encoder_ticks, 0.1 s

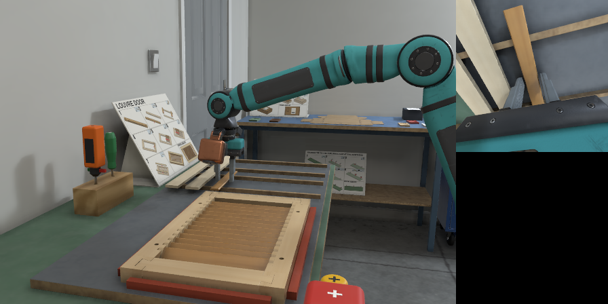R joints 20 18 90 0 72 -100, 775 -267 41, 0 0 -100, -98 18 0, 33. Camera 662 1038 387, 8 -98 -20, -100 -8 0
2281,2247,3076,2046,2864,911,33

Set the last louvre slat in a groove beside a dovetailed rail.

2281,2248,3075,2047,2866,911,0
